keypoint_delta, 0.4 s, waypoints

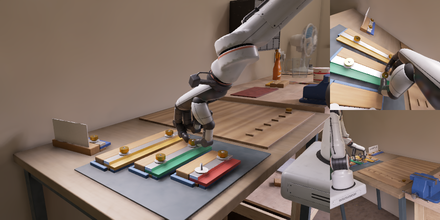R 69 283 735, 1 100 1, -56 0 83, 14, tips 24 41 155, 24 92 157, 9 61 105, -14 57 94, -31 55 84. Camera 317, -1 24 97, 100 4 0

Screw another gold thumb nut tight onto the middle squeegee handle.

R499500500496500508508500492t501508497i502487496m500501498r500500498l501500498
